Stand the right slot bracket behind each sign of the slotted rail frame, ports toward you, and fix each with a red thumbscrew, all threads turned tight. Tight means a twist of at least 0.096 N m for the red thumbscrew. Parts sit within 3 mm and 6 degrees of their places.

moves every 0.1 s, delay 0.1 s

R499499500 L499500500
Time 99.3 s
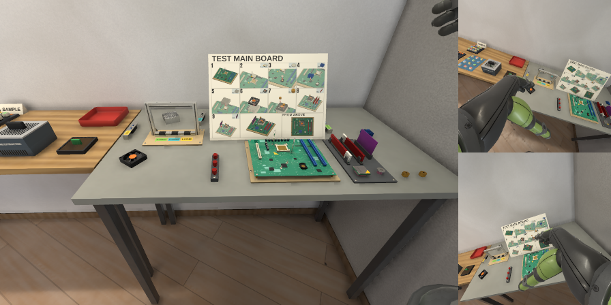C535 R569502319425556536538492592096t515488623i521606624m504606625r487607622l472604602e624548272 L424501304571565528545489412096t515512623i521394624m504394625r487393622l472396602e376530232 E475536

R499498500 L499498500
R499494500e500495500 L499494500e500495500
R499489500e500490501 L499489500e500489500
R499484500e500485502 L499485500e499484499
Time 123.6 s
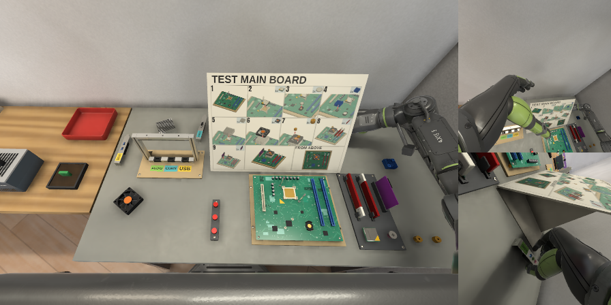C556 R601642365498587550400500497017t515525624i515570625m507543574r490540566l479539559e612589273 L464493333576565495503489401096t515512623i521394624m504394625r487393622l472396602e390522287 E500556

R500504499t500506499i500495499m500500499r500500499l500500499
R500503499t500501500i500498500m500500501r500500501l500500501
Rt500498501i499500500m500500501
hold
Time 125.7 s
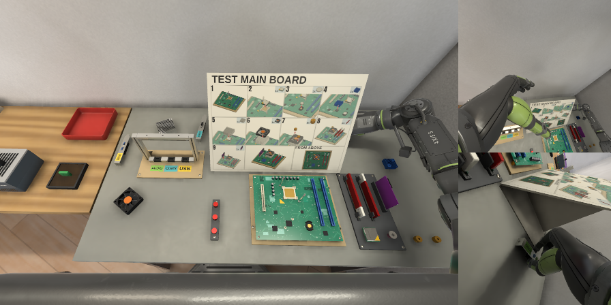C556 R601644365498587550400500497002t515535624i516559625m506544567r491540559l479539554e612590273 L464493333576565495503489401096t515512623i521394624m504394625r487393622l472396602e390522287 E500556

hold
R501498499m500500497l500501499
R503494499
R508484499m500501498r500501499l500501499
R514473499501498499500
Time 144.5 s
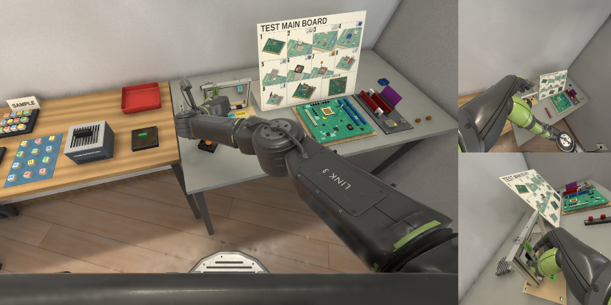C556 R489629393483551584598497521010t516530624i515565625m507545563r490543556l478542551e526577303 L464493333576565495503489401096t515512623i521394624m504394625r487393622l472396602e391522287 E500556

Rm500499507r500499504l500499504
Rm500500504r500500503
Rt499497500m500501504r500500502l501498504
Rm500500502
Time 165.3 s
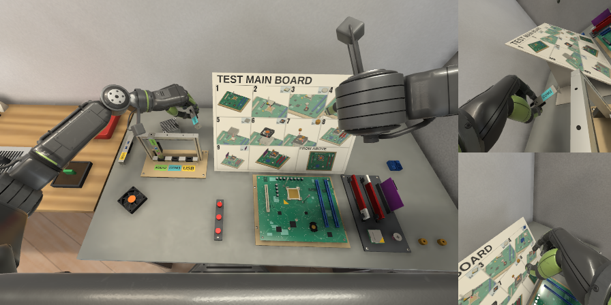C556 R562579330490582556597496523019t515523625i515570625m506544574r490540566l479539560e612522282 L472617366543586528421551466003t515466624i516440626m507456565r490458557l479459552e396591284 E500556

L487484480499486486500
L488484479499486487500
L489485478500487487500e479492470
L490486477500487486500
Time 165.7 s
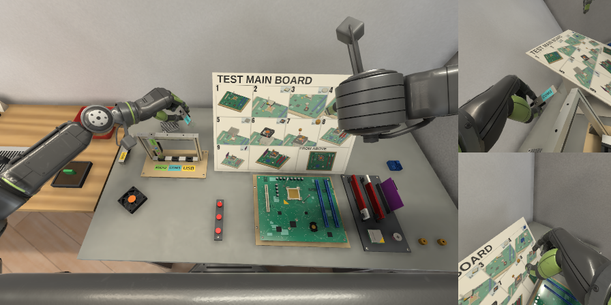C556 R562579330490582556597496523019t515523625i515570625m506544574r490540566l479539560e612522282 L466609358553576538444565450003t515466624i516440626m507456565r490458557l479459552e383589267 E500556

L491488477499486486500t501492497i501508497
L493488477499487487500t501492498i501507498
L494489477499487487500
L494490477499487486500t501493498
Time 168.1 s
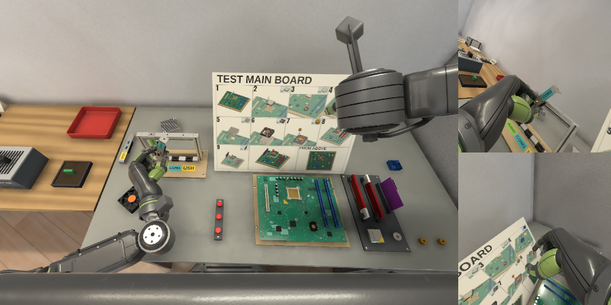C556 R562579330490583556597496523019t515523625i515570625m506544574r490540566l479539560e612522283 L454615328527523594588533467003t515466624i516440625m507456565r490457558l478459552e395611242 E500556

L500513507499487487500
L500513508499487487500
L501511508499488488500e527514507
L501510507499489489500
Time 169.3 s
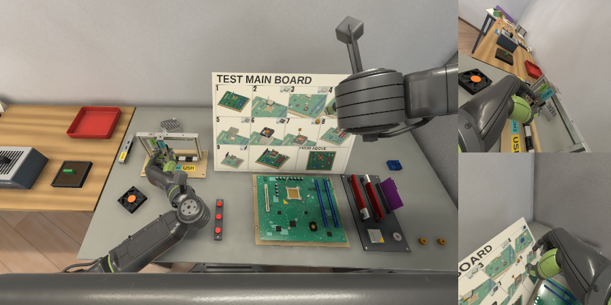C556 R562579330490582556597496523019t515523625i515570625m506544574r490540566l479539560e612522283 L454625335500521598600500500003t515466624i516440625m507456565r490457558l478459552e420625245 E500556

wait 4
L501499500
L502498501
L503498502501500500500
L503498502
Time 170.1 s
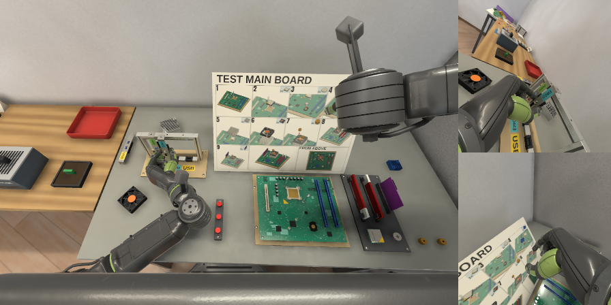C556 R562579330490582556597496523019t515523625i515570625m506544574r490540566l479539560e612522283 L455625336500521598600500500003t515466624i516440625m507456565r490457558l478459552e421625246 E500556

L503498503501499500500
L503498503
L503499503501499499500
L503500503502499499500
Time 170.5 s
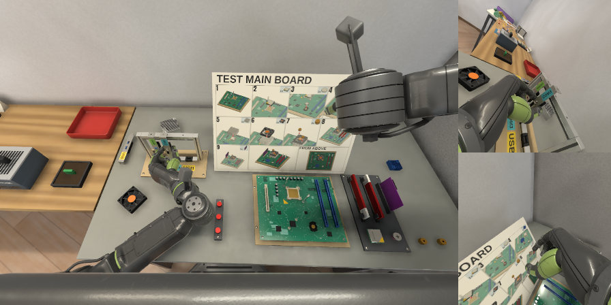C556 R562579330490583556597496523019t515523625i515570625m506544574r490540566l479539560e612522283 L456625337499520598600500501003t515466624i516440625m507456565r490457558l478459552e423626247 E500556

L502500503
L502501502
L501503501t502493498l501500501
L500504500
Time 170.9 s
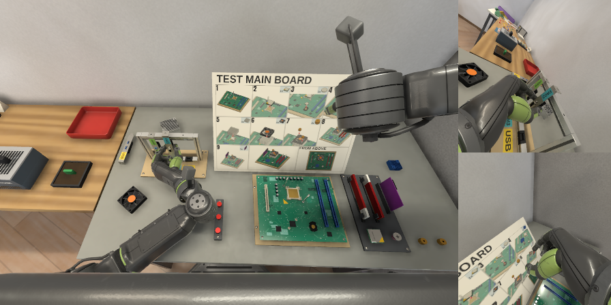C556 R562579330490583556597496523019t515523625i515570625m506544574r490540566l479539560e612522283 L457625339498518598600499502003t515466624i516440625m507456565r490457558l478459552e425626248 E500556

L499504499
L499503499
L499503500499500500500
L499503500497500500500
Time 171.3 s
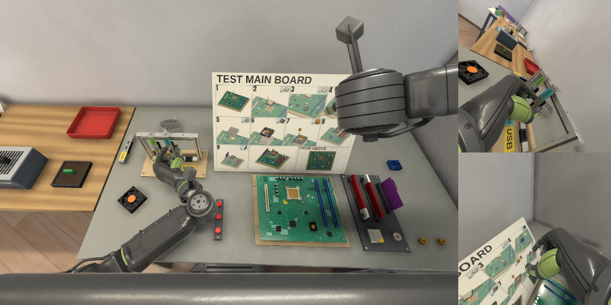C556 R562579330490582556597496523019t515523625i515570625m506544574r490540566l479539560e612522283 L457627339498518598600499502003t516466624i516440626m507456565r490457558l479459553e425626248 E500556

L499499499500500500500i500507498
L499498498501500500500t499491498i501509498m500499499l500500499
L499499498500500500500r500500499
L499499499i501509497m500499498r500500498l500499499
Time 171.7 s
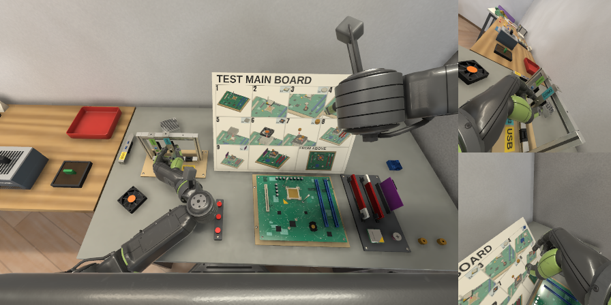C556 R562579330490582556597496523019t515523625i515570625m506544574r490540566l479539560e612522283 L457627339498519598600499502003t517466624i516440626m507456565r490457558l479459553e425626248 E500556

Ll500499499
hold
Lt499492498i501508498
L499498499t499494498i501507498m500500501r499500500
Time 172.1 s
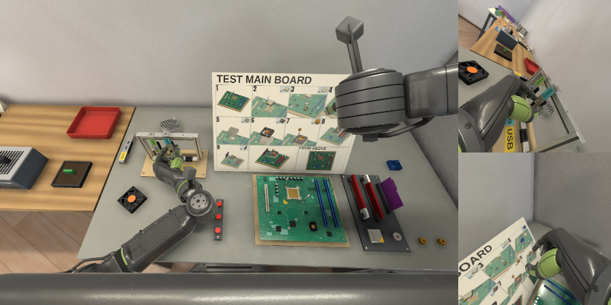C556 R562579330490582556597496523019t515523625i515570625m506544574r490540566l479539560e612522283 L457627339498519598600499502003t517466624i516441625m507455563r490457556l478458551e425626248 E500556

L499497499500499501500r499500501l500501501
L499496499500498502500t499494498m500501501
L499495499502498503500m500501501r500500501
L499497499502498503500
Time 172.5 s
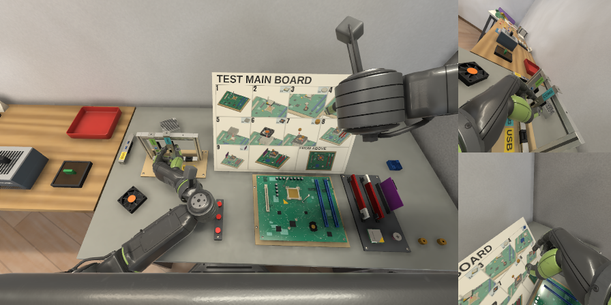C556 R562579330490583556597496523019t515523625i515570625m506544574r490540566l479539560e612522283 L457627339497519598600500503004t516466624i516440626m507455564r489458557l478459552e426626248 E500556

L499501498
L499503498
L499504499
L500503500
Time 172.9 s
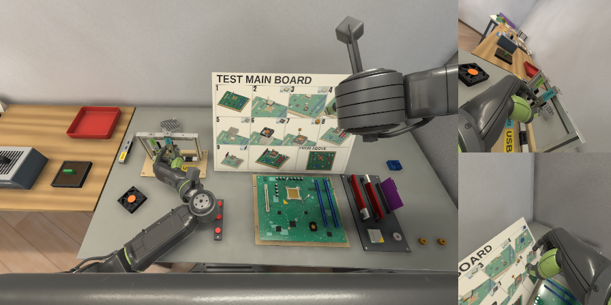C556 R562579330490583556597496523019t515523625i515570625m506544574r490540566l479539560e612522283 L457627339494518598600503505003t515466624i516440626m507456565r490458557l478459552e426626248 E500556

L500503500499500500500
L499499499499500500500t500491497i502508497l501500500
Li501509497m500499499r500500499
Ll500499499
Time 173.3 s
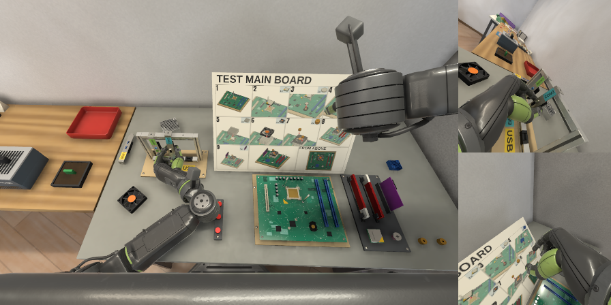C556 R562579330490582556597496523019t515523625i515570625m506544574r490540566l479539560e612522283 L457627339494518598600503505003t516466624i516441625m507456565r490458557l478459552e426626248 E500556

Lr500499499
Lm500500499r500499499
hold
L500498499t500494498i501507498l501500500
L500497499m500500501r500501501l501501501
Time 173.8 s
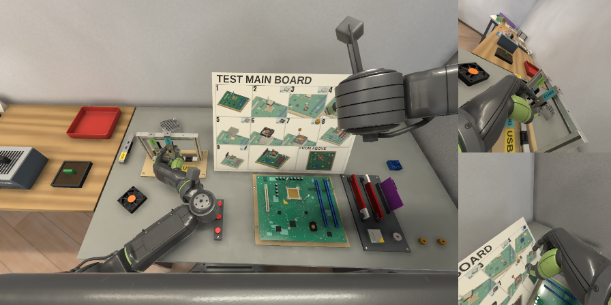C556 R562579330490582556597496523019t515523625i515570625m506544574r490540566l479539560e612522283 L457627339494518598600503505003t515466624i516440625m507455563r490457556l478458551e426626248 E500556

L500496499501500498500
L500496499503500495500
L500496498504500494500
L500499499503500495500
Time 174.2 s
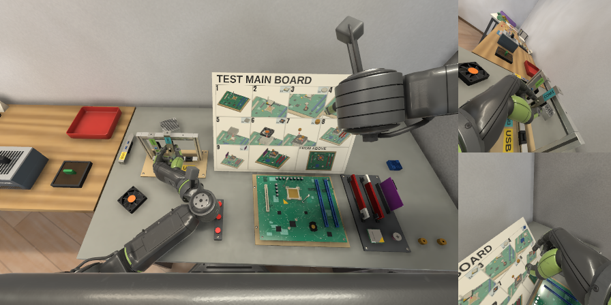C556 R562579330490582556597496523019t515523625i515570625m506544574r490540566l479539560e612522283 L457626339495517598600500505004t515466624i516440625m507455564r490458557l478459552e427626248 E500556

L499502499502500497500
L499504499
L499504499
L500503500499500500500
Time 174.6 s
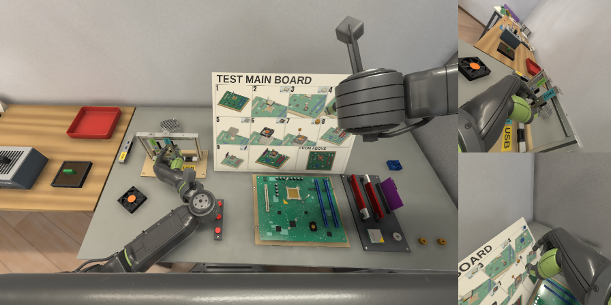C556 R562579330490582556597496523019t515523625i515570625m506544574r490540566l479539560e612522283 L457627339496514599600495505004t515466624i516440625m507455564r490458557l478459552e427626247 E500556

L500503500498500500500t500493499m500501501r500500501
L499499499500500500500t499492498i501508497
L499498498500500500500t499491498i501509497r500500499
Lm500499499l500499499
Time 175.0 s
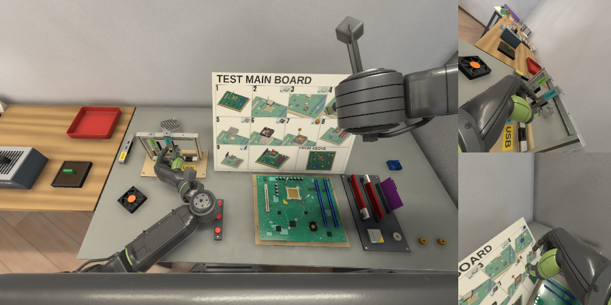C556 R562579330490582556597496523019t515523625i515570625m506544574r490540566l479539560e612522283 L457628339496515599600495505003t515466624i516440625m507456565r490458558l478459552e427627248 E500556

Lt501491498r500499498
Lm500499498
hold
Lt501493498i501507498
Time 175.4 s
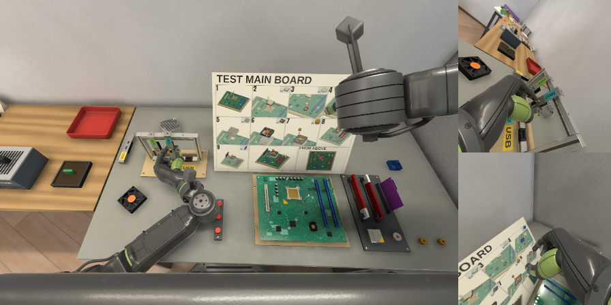C556 R562579330490583556597496523019t515523625i515570625m506544574r490540566l479539560e612522283 L457628339496515599600495505003t515466624i516441625m507455563r490457556l478458551e427627247 E500556

L499498499m499500501r500500501
L499497499500500499500l501501501
L499495499502501497500m500501502r500501501
L499495499504501496500
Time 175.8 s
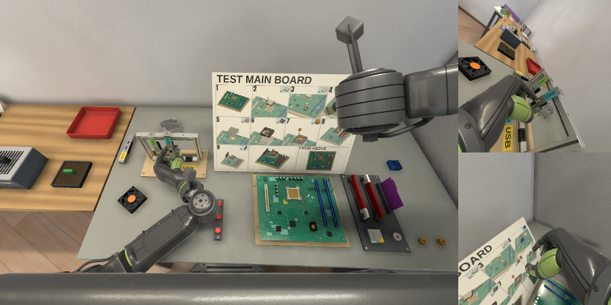C556 R562579330490583556597496523019t515523625i515570625m506544574r490540566l479539560e612522283 L457627339496515599600494505004t515466624i516440625m506455563r490457557l478458551e427627247 E500556

L499498499503501497500
L500502499502500498500
L500504499501500499500
L499503499
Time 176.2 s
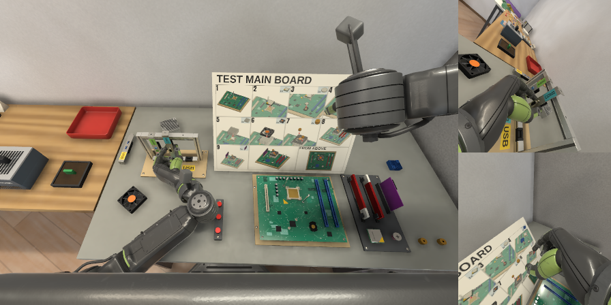C556 R562579330490582556597496523019t515523625i515570625m506544574r490540566l479539560e612522283 L457627339497511599599490504003t515466624i516440625m507456565r490458557l479459552e427626247 E500556

L499503499499500500500
L499503500498500500500
L500503500498500500500
L499502500498500500500
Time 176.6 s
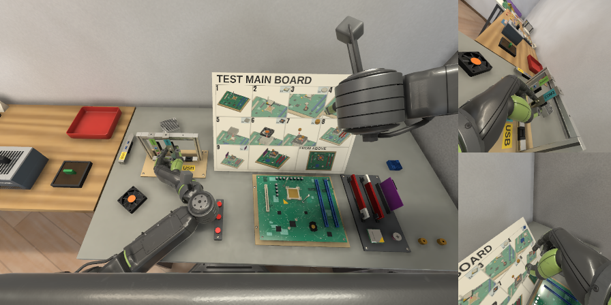C556 R562579330490582556597496523019t515523625i515570625m506544574r490540566l479539560e612522283 L457629339497513599599489504003t515466624i516440625m507456565r490458557l479459552e427627246 E500556

L499502499498500500500
L499502499
hold
Ll500500501
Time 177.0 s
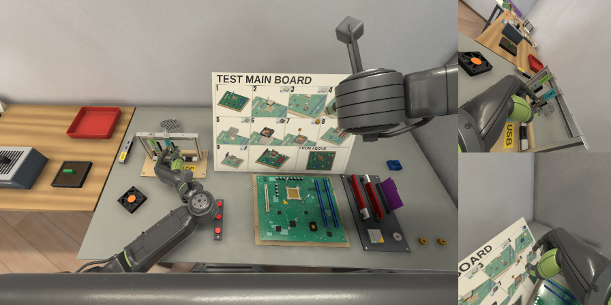C556 R562579330490582556597496523019t515523625i515570625m506544574r490540566l479539560e612522283 L457630339497515599599490504003t515466624i516440625m507456565r490458557l479459552e427627246 E500556

L499499499t500491497i501509497
Lm500499499r500499499l500499499
hold
hold
hold
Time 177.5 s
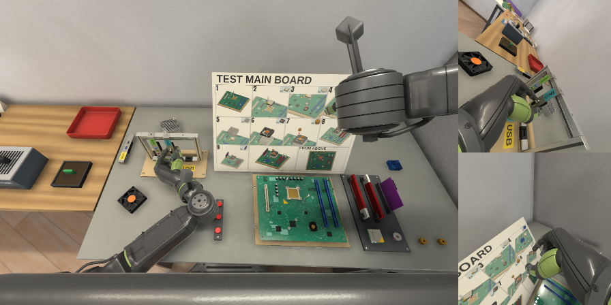C556 R562579330490583556597496523019t515523625i515570625m506544574r490540566l479539560e612522283 L457630339497515599599490504003t515466624i516441625m507455564r490457557l478458551e427627246 E500556

hold
L500499499499499500500t500493498i501506498
L500499499498498500500l500500501
Lm500501501r500501501
Ll501501501
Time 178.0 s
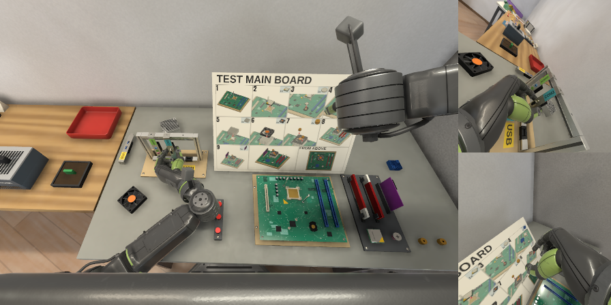C556 R562579330490582556597496523019t515523625i515570625m506544574r490540566l479539560e612522283 L457630340496517598599490506004t515466624i516440625m507455564r490457557l478458552e428627247 E500556

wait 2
Lt500497499i500503499
Lt501500500i500501500l499499500
Lt500502500i500498500
Lt500504500i500496500
Lt500506500i500494500m500500502r500500502l500500501
Lt500505500m500502504r500501504l501502503
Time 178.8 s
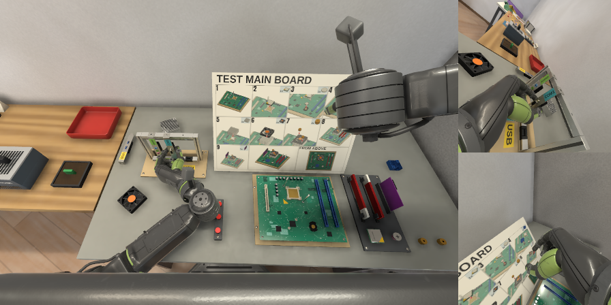C556 R562579330490582556597496523019t515523625i515570625m506544574r490540566l479539560e612522283 L457630339496517598599490506006t515468624i516438625m507456565r490458558l478458552e428627247 E500556

Lm499501507l501502505
Lr500500504
Lm500499504r499500503l501501504
Lm500500502
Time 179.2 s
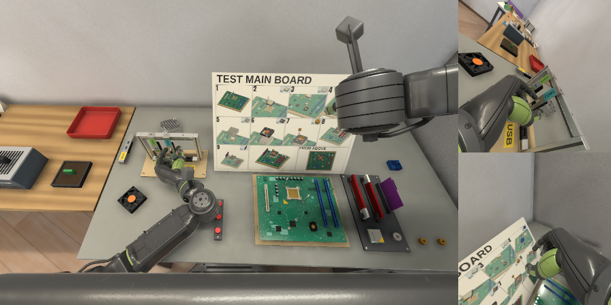C556 R562579330490582556597496523019t515523625i515570625m506544574r490540566l479539560e612522283 L457630339496517598599490506013t515473624i516433626m506457571r490459562l478460557e428627247 E500556

Lm500500502r500500502
Lm500499502r500500502l500500501
hold
Lt500495500i500505500r500501501
hold
Li500505500
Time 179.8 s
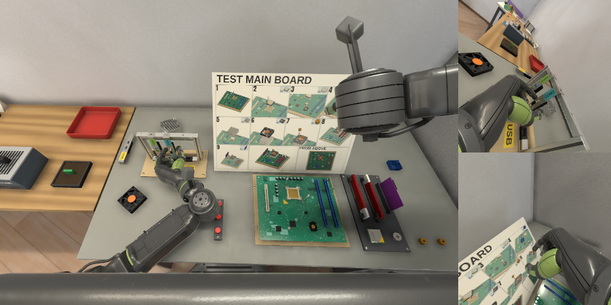C556 R562579330490582556597496523019t515523625i515570625m506544574r490540566l479539560e612522283 L457630339496517598599490506011t515471624i516435626m506456574r490459566l479461560e428627247 E500556

Lt500496500i500506500
Lt500496500i500505500
Lt500496500i501506500
Lt500497499i501504499
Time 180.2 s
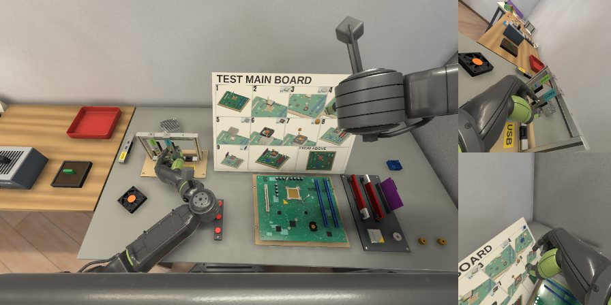C556 R562579330490582556597496523019t515523625i515570625m506544574r490540566l479539560e612522283 L457630339496517598599490506005t515467625i516440626m506456574r490460566l479461560e428627247 E500556

Lt500493498i501508497m500500498r500500498l500500498
Lt501489496i502512495m500500497r500500497l501500497
Lm500500497
L500499500t501487496i502512496m500500497r500500497l501499497
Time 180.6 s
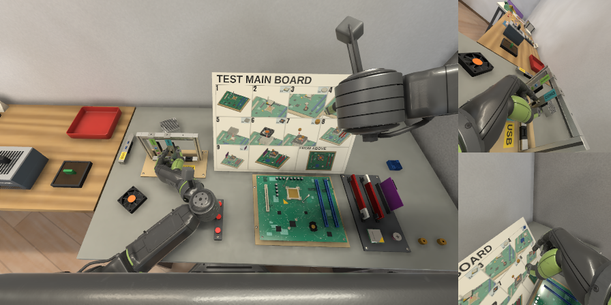C556 R562579330490583556597496523019t515523625i515570625m506544574r490540566l479539560e612522283 L457630339496517598599490506003t515467624i516442625m507456572r490460564l479461558e428627247 E500556

L499499500499499500500m500500497r500500497
L499498500m500500497l500500498
L499498500499500500500m500500497r500500497l500500498
L500499501
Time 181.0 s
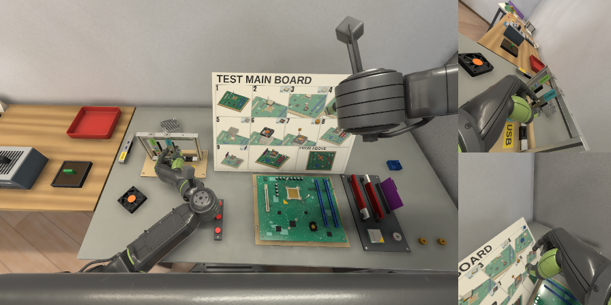C556 R562579330490582556597496523019t515523625i515570625m506544574r490540566l479539560e612522283 L457630340495518598599490507003t515466624i516441625m507456569r490460561l479460555e429627247 E500556

L500499501499500500500m500500497r500499497l500499498
hold
hold
Lt502489497m500500497r500499499l500499498
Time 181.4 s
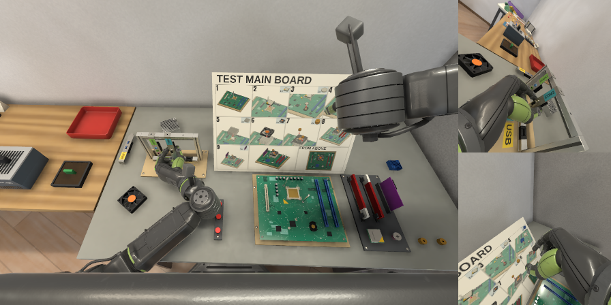C556 R562579330490582556597496523019t515523625i515570625m506544574r490540566l479539560e612522283 L457630340495519598599490507003t515466624i516441626m507456566r490459558l478460553e429627248 E500556

L499499500
hold
Lm500499499r499499499
hold
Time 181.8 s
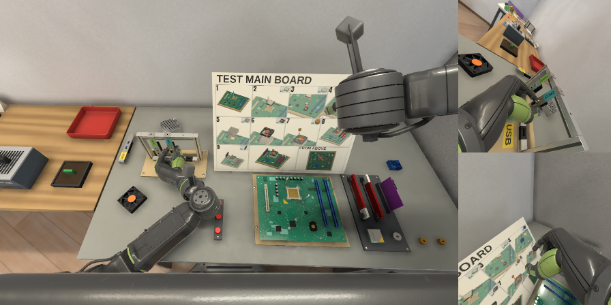C556 R562579330490582556597496523019t515523625i515570625m506544574r490540566l479539560e612522283 L457630340495519598599490507003t515466624i516441626m507455563r490458556l478459551e429627248 E500556

hold
Lt501494498i501506498
Lt500501500i500501500m500501500r501500500
Lt500502500i500498500
Lt500504500i499496500
Lt500506500i499493499m500500502r500501502l500501501
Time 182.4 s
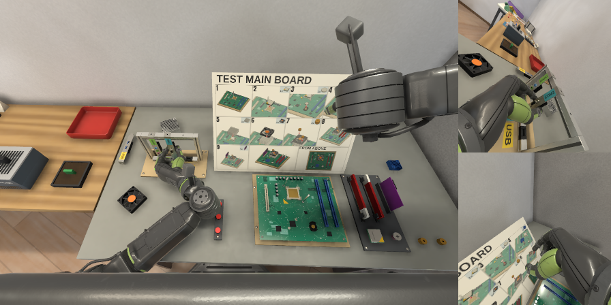C556 R562579330490582556597496523019t515523625i515570625m506544574r490540566l479539560e612522283 L457630340495519598599490507005t515468624i516440626m507455563r490458556l478459551e429627248 E500556

Lt500506500m500500504r500503503l501502505
Lt500503500m500503506r499501506l500501504
Lm499501507r500501504l500501503
Lt500499500r500500503l500500502
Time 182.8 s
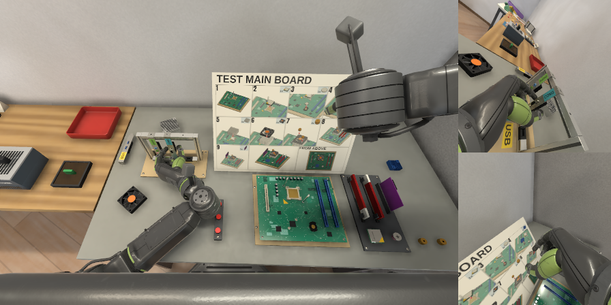C556 R562579330490583556597496523019t515523625i515570625m506544574r490540566l479539560e612522283 L457630340495519598599490507014t515474624i515433625m507457568r490460561l478460555e429627248 E500556

Lm500499503r500500502
Lm500500502r500500502l501500502
Lm500500502r500500502
Lm500500502r500500502l500500502
L500499497r500500502l500500502
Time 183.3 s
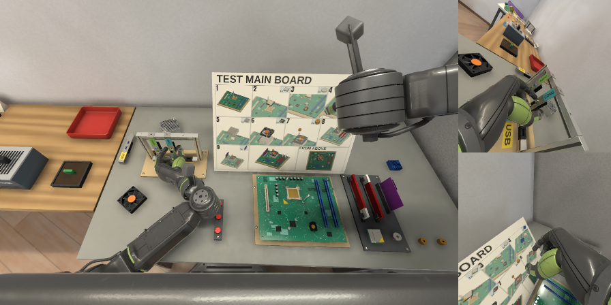C556 R562579330490582556597496523019t515523625i515570625m506544574r490540566l479539560e612522283 L457630340495519598599490507013t515473624i515433625m506457572r490460564l479461557e429627248 E500556

L500498494m500499502
L500497487500501500500
L500495479500502502500
L499494477500504506500t500504500i500497500
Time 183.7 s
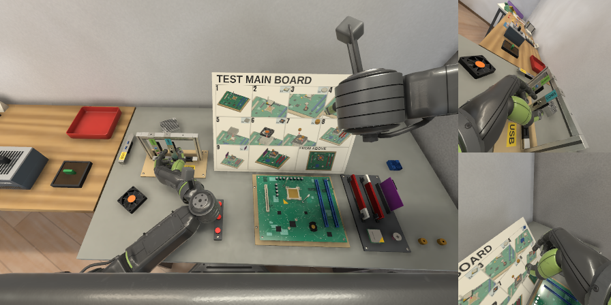C556 R562579330490583556597496523019t515523625i515570625m506544574r490540566l479539560e612522283 L458629335496519598599491505014t515473624i515433625m506456574r490460566l479461559e427627244 E500556

L498494481501508511500
L497494486501510514500
L495493490500511516500e469489496
L493492492500511516500e467487499
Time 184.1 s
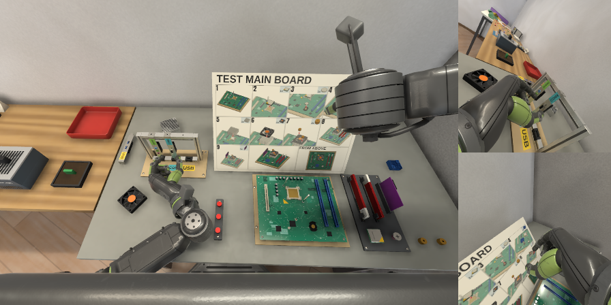C556 R562579330490582556597496523019t515523625i515570625m506544574r490540566l479539560e612522283 L457626329506519598599511492019t515477624i515430625m506456574r490460566l479461559e417624240 E500556

L492491493501512516500
L491491495501512516500
L490489497501511516500
L489489498501511516500
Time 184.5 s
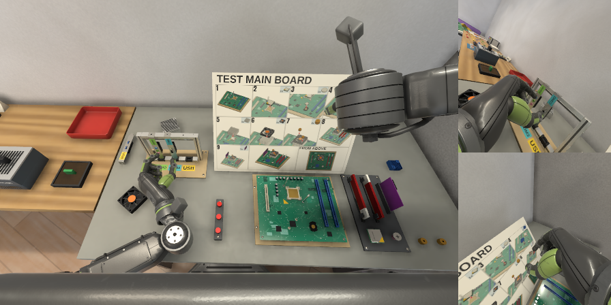C556 R562579330490582556597496523019t515523625i515570625m506544574r490540566l479539560e612522283 L454623327518521596591534476019t515477624i515430625m506456574r490460566l479461559e403617240 E500556

L488489499500511515500
L487488501500511515500
L486487502501511516500
L486488504501511516500
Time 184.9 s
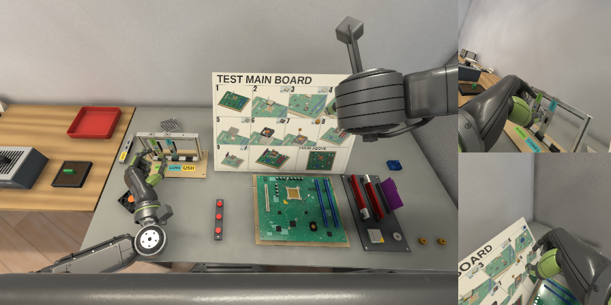C556 R562579330490582556597496523019t515523625i515570625m506544574r490540566l479539560e612522283 L449618327528525593575554462019t515477624i515430625m506456574r490460566l479461559e389606241 E500556

L485488505500511516500
L485489505500511516500
L484489505501512515500
L484490506501512515500
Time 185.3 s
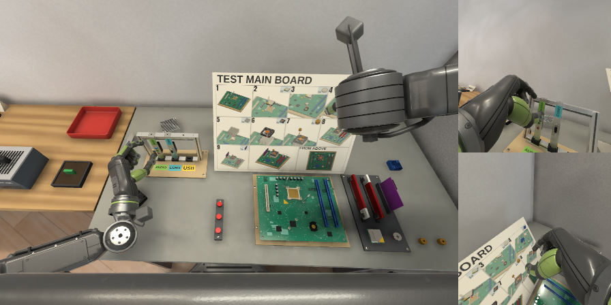C556 R562579330490582556597496523019t515523625i515570625m506544574r490540566l479539560e612522283 L444615329536532588556568453019t515477624i515430625m506456574r490460566l479461559e380594242 E500556

L484492507500511516500
L485493507500511516500
L485495507500511516500
L485496507500511516500
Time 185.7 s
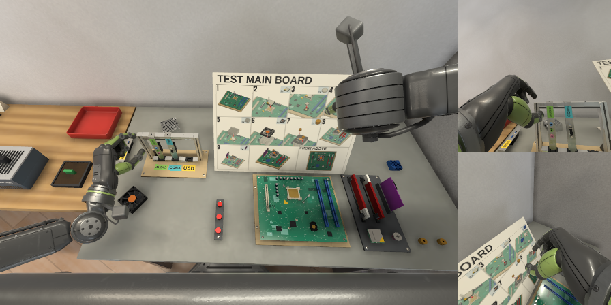C556 R562579330491582556597496523019t515523625i515570625m506544574r490540566l479539560e612522283 L436612333542541581527579445019t515477624i515430625m506456574r490460566l479461559e370575244 E500556

L486498507501511515500
L486499506501511515500
L487500506500511516500
L488501506500511516500
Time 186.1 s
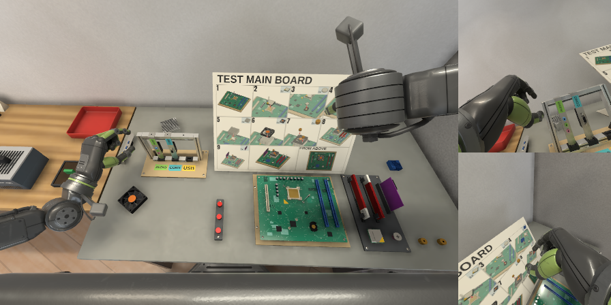C556 R562579330491583556597496523019t515523625i515570625m506544574r490540566l479539560e612522283 L431612336544551574498583444019t515477624i515430625m506456574r490460566l479461559e368564244 E500556

L489503505500511516500
L490504504500512516500
L491505504500512516500
L491506504501511516500
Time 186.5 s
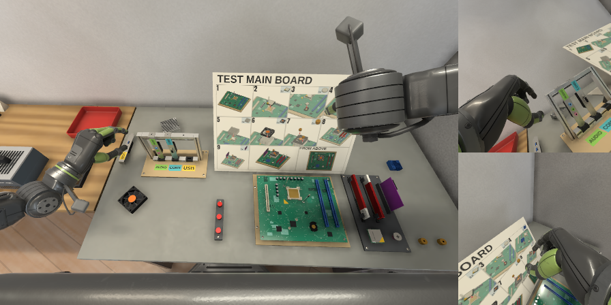C556 R562579330491583556597496523019t515523625i515570625m506544574r490540566l479539560e612522283 L426614338544559568473580447019t515477624i515430625m506456574r490460566l479461559e367560244 E500556

L492507503501511515500
L493507503500511515500
L493507503500511516500
L494507503500511516500
